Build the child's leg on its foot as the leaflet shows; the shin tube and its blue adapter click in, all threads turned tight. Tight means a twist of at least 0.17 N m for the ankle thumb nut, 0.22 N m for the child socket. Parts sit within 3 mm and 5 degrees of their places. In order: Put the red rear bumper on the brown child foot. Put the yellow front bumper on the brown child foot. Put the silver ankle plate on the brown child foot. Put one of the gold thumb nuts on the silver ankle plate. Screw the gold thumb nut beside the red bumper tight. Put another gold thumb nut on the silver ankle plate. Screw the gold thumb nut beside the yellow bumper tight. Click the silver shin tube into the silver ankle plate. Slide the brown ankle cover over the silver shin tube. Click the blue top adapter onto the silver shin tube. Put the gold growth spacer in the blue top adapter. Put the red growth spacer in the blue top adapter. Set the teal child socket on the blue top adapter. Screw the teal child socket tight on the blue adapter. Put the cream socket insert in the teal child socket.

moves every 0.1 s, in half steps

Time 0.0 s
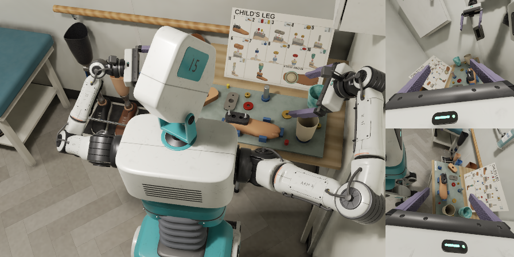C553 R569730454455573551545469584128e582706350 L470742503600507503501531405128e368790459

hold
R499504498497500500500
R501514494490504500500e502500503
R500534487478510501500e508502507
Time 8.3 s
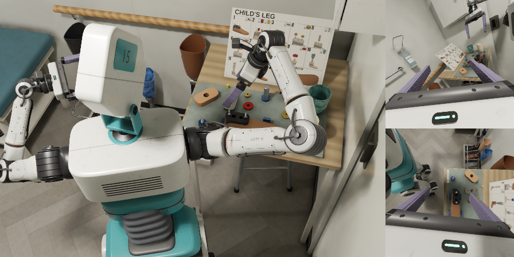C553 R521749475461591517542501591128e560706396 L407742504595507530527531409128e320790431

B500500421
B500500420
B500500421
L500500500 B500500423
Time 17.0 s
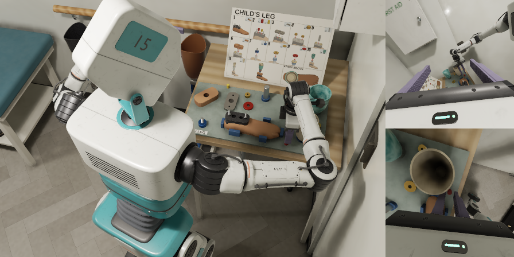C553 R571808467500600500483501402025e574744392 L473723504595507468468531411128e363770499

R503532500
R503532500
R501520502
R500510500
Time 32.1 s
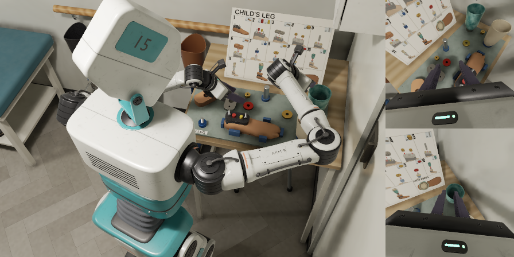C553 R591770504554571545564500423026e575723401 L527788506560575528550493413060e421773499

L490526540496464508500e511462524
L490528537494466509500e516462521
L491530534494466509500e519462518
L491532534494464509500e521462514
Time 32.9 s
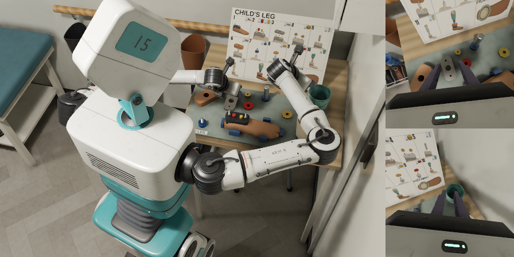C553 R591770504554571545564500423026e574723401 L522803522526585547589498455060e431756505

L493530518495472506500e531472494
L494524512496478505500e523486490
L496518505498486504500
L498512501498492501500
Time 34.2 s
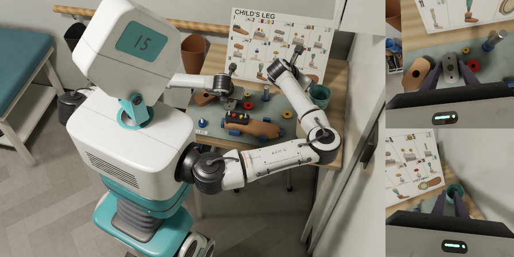C553 R591770504554571545564500423026e574722401 L521814524515587548595500470060e436755502

L500508500
L500504500
hold
L500500500500500500483
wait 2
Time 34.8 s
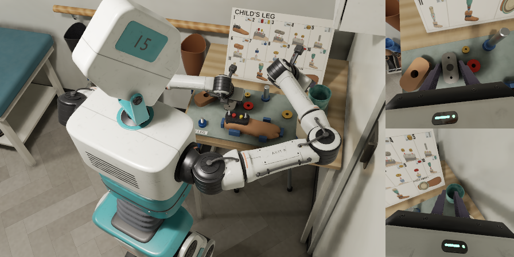C553 R591770504554571545564500423026e574722401 L521815524515587548595500470060e436756502

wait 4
L500500500500500500494
hold
hold
L502484499500510500500
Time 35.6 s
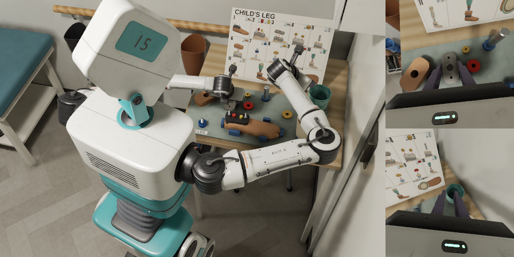C553 R591770504554571545564500423026e574722401 L521815524515587548595500470048e436756502

L503466498500522500500
L505456494500530500500
L507456490500536500500
L505460486500538500500
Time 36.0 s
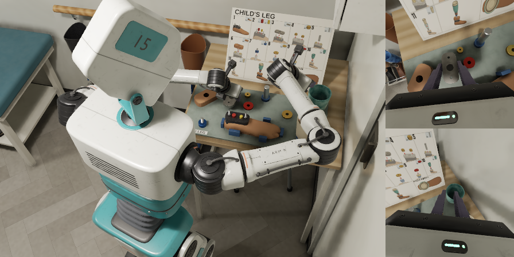C553 R591770504554571545564500423026e574722401 L522807523525587543587500450048e431752507

L505460484500538500500
L504462479500538500500
L506462475500538500500
L507466472500536500500
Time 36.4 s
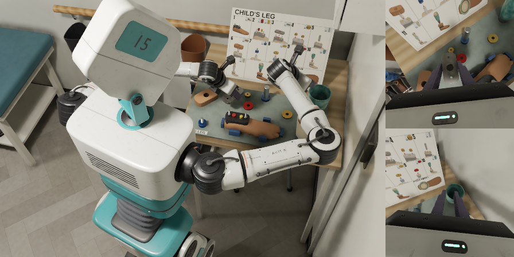C553 R591770504554571545564500423026e574722401 L523799518537586534568500427048e425749511

L506468471500536500500
L503468468500538500500
L504470465500538500500
L505474464500538500500
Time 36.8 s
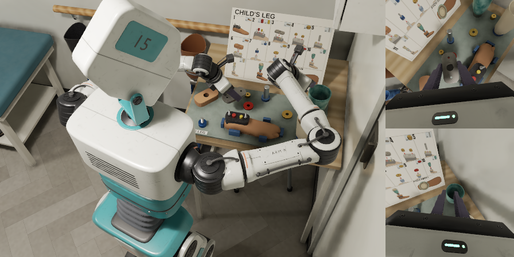C553 R591770504554571545564500423026e574722401 L524792511545586523545500410048e422746514

L506476461498538501500
L504478459498538501500
L503480458500538500500
L505482456500538500500
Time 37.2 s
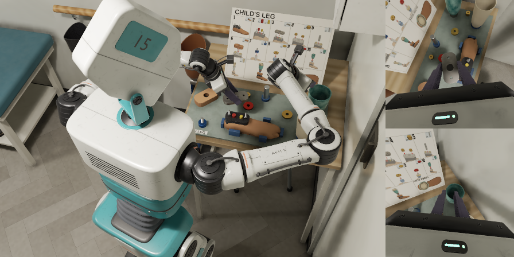C553 R591770504554571545564500423026e574722401 L525787502549587508516500401048e420744515

L504484455500536500500
L504492455500536500500
L502498456500538500500
L501506464500532500500
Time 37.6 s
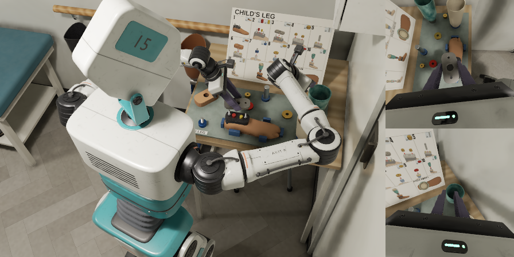C553 R591770504554571545564500423026e574722401 L526785492549587494488500401048e421743514

L501512474500526500500
L501514484500518500500
L500510493500510500500
L499508498
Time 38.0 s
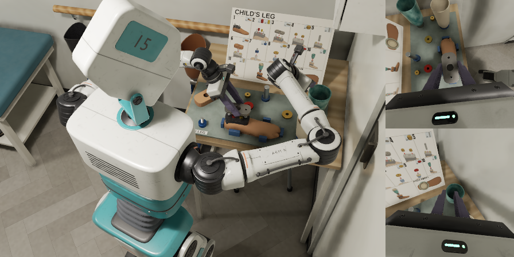C553 R591770504554571545564500423026e575722401 L526787488548587487473500404048e422744514

L498508501
hold
hold
hold
L500502500
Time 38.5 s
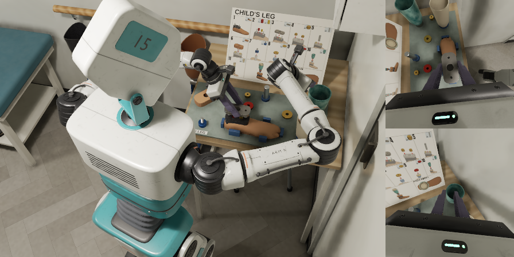C553 R591770504554571545564500423026e575722401 L526789488548587487473500404048e422745514

L500504500
L498508501
L500508503
L500508500
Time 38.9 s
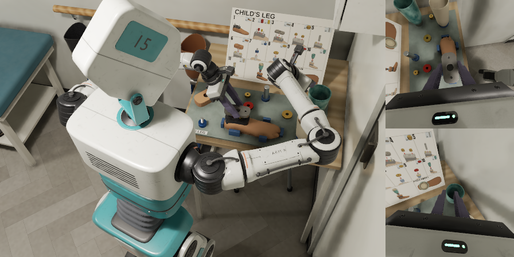C553 R591770504554571545564500423026e574722401 L526790489548587487473500404048e421746514

L500510500
L500510500
L500508500
L500508500
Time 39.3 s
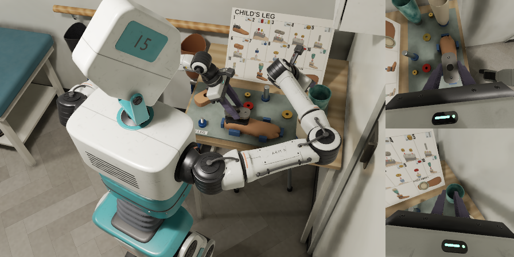C553 R591770504554571545564500423026e574722401 L526792489548587487473500404048e421747513

L500510500
L500510500
L500508500
L500508500
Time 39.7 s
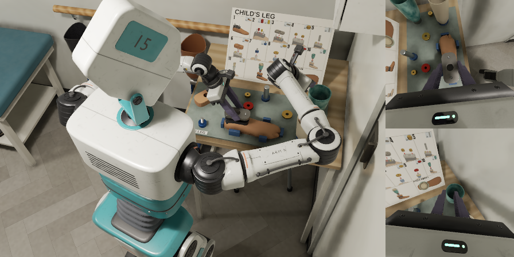C553 R591770504554571545564500423026e574722401 L526794489548587487473500404048e421748513

L500510500
L500508500
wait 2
L499506498500500500512
hold
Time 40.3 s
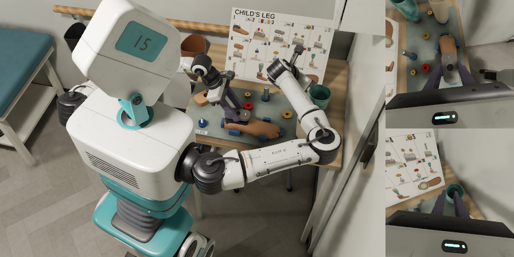C553 R591770504554571545564500423026e574722401 L526795489548587487474500404048e421748513

hold
hold
L500504500
hold
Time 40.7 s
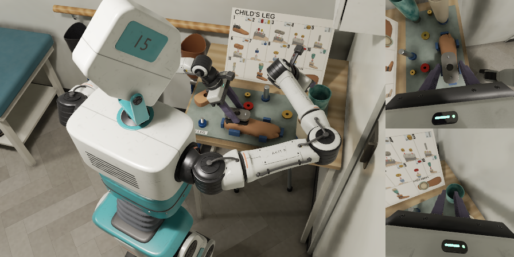C553 R591770504554571545564500423026e574722401 L526796489548587487473500404060e421748513

hold
hold
R523490488 L501470504499498498500
R547482472 L505444514498494494472
R553488468502500499500 L515450544499488488500
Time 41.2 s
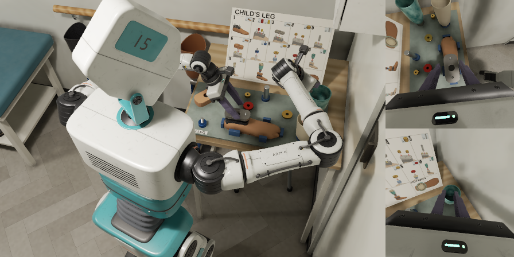C553 R596768501554571545564500423026e575722397 L526789490550585487475500403060e420746514

R545500474 L527474575500484483500
R532510483 L531500594498482481500
R519512488 L532520596497480480500
R510510493 L531534592499480478500
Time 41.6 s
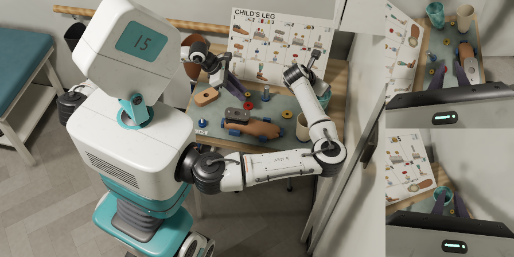C553 R603769497554570546564501423026e576723391 L532787506561579493487501401032e417749514

R503508498 L531542587500482480500
L529552581500482480500
L525560569498482481500
L516556548499484486500
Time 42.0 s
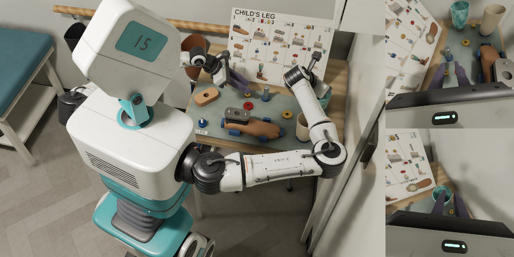C553 R604771496554570546564500423026e576724391 L538798525572569501501501400032e415757511

L510544530500488487500
L505532514501492492500
L502522506501496494500
L503512500500498497500
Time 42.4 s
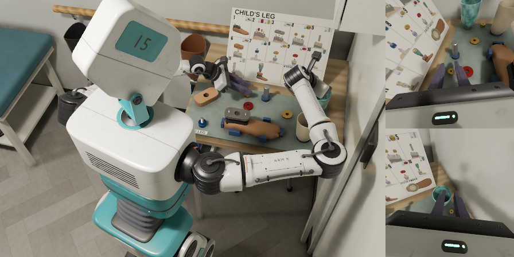C553 R604771496554570546564500423026e576724391 L540807531577563507509500400032e415762509

L500510500
hold
hold
hold
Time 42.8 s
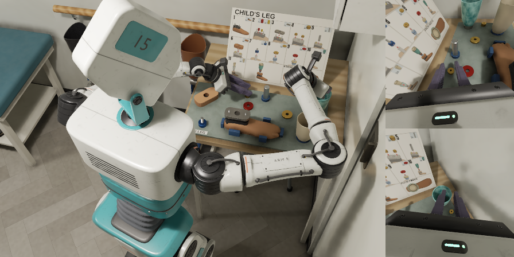C553 R604771496554570546564500423026e576724391 L540808531577563507509500400032e415763509

L502516499
L500532497
L499530498
L500520500
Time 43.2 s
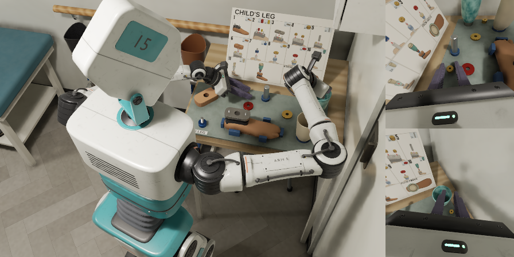C553 R604771496554570546564500423026e576724391 L540812530577563507509500400032e415764507

L500510500
hold
hold
L500500500500500500485
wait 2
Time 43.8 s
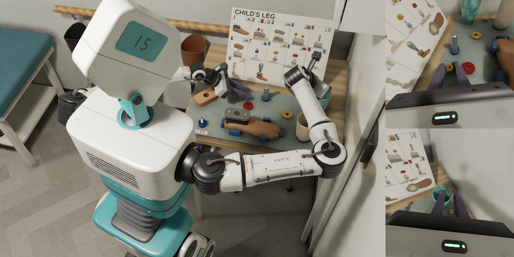C553 R604771496554570546564500423026e576724391 L540814530578563507509500400032e415765507

hold
hold
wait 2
L498500501500500500494
hold
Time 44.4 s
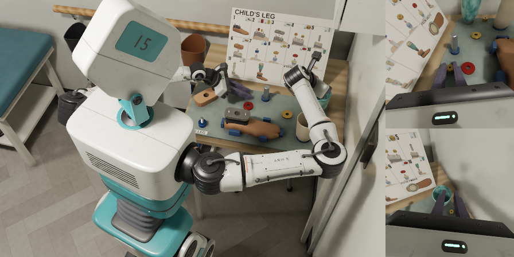C553 R604771496554570546564500423026e576724391 L540814530578563507509500400022e415765507

L500500500
hold
L499494498
L492470486
L484442472
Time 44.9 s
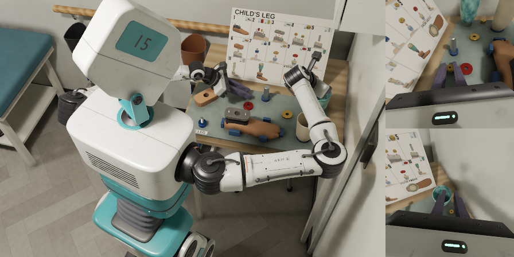C553 R604771496554570546564500423026e576724391 L539812529578563507509500400022e414764508

L473428450
L464430432
L458436421
L455440416
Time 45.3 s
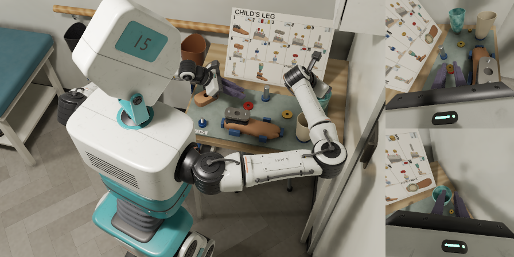C553 R604771496554570546564500423026e576724391 L531795513578563508510501400022e405763511

L453446415
L453452415
L458466421
L466482435
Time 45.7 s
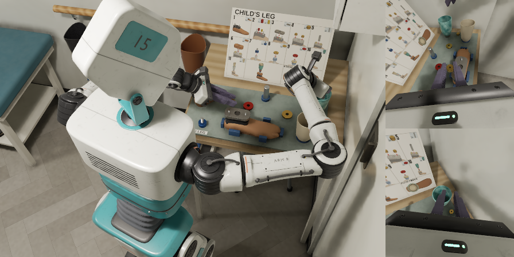C553 R604771496554570546564500423026e576724391 L521785496578562508509501400022e400764511

L479498458
L489510478
L496514491
L498510497
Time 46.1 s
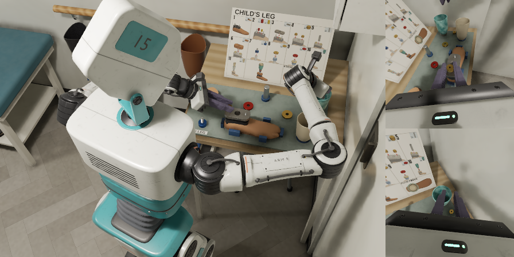C553 R604771496554570546564500423026e576724391 L519787491578563507509500400022e398766510

L500506500
hold
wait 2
L500500500
L501504502
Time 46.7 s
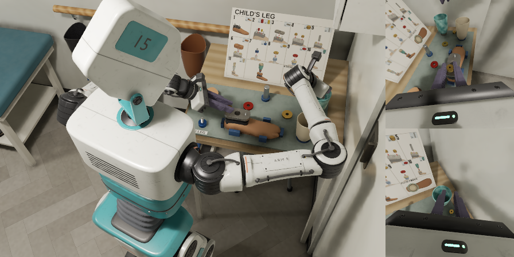C553 R604771496554570546564500423026e576724391 L519788491578563507509500400022e398766509

L501508502
L500510500e497498502
L500510500
L500512500
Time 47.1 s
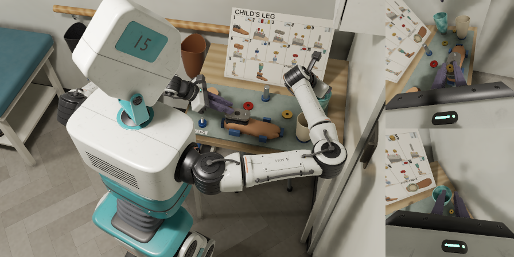C553 R604771496554570546564500423026e576724391 L519790491578563507509500400022e398766510

L500510500
hold
hold
L500504500498500501510
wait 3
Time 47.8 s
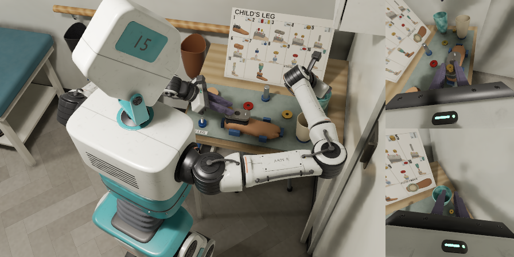C553 R604771496554570546564500423026e576724391 L519790491578563507509500400028e397767509

L500502500
hold
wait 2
L500500500498500514500
L500498500499500528500
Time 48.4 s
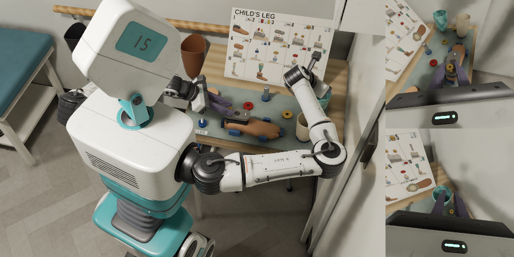C553 R604770496555570546564500423026e576724391 L519791492575566507509499400032e399765510

L499498498498500534500
L496502498498500534500
L497504500497500532500
L497504500497500532500
